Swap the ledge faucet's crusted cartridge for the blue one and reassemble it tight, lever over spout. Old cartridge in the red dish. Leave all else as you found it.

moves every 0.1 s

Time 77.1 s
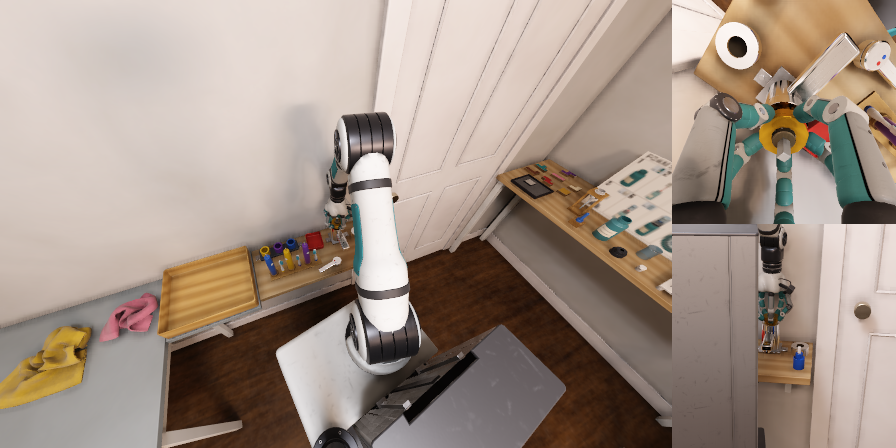C552 R503694413500600500403500474043t500471645i527492645m518523645r483524645l471491646e515556346

R499498500501448500500
R499498500501448500500
R499498500500448500500m475469473l541511470
R499498499500452500500
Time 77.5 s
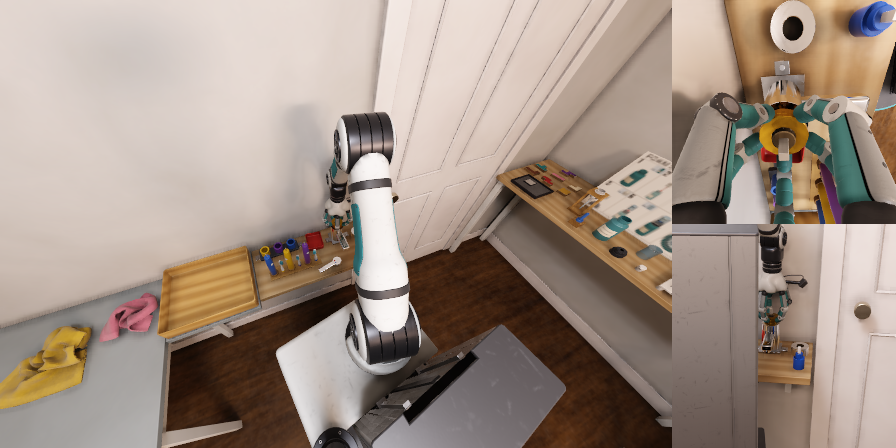C552 R503694413500600500442500419043t500471645i527491645m518523645r483524645l471491646e515556346

R499498499501467500500
R499498499501483500500
R499498499500493500500
hold
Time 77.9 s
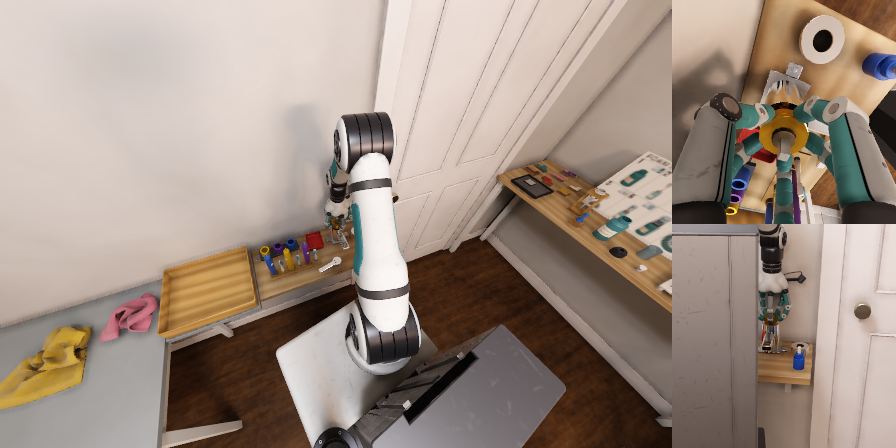C552 R503694413500600500481500402043t500471645i527492645m517524645r482524645l471491646e515556346

hold
Rt500521489i470508482m482476483r518475482l531508481
R499498499500502500500t500506497i490503496m494492496r506492496l510503496
Rt500499500i500500501m500500501r500500501l500500501
R499498499501502500500i500501500m500501500r500501500l499500500
